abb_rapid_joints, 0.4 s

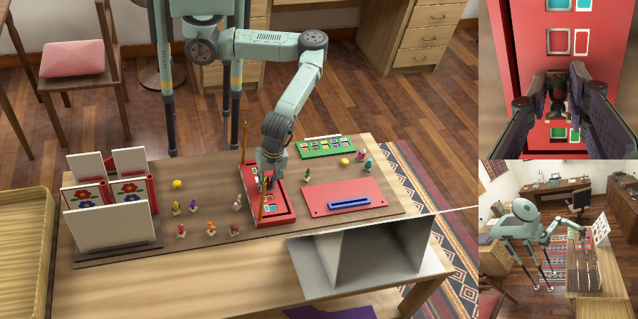R joints -75 97 93 111 84 85 -39, 662 154 797, -1 0 -100, 6 -100 0, 21. Torso joints 613. Base. Camera 1439 -100 1782, -66 14 -74, 15 99 5
MoveAbsJ [-74.9,96.8,92.9,111.1,84.1,85.1,-39.3], vmax, fine, tool0;
g_MoveTo 21.2;
Set_torso [612.7];
Set_base [0.0,0.0,0.0];

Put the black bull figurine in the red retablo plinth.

MoveAbsJ [-75.0,97.0,92.7,111.2,84.0,85.2,-39.4], vmax, fine, tool0;
g_MoveTo 32.4;
Set_base [0.0,0.1,0.0];
